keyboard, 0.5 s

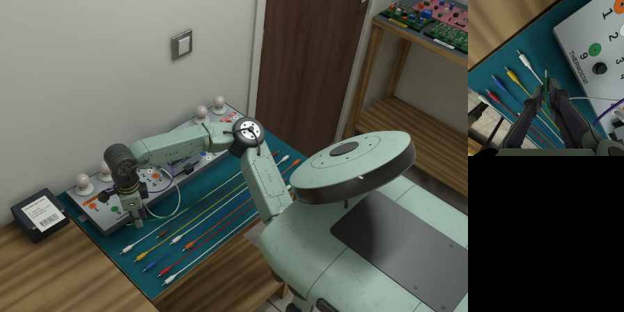R -224 1176 918, 10 100 2, -22 0 98, 12. Base. Camera 2112, 3 70 71, 100 -5 0

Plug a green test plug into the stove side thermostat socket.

> a35 r9 s36 k1 e30 l7 x2
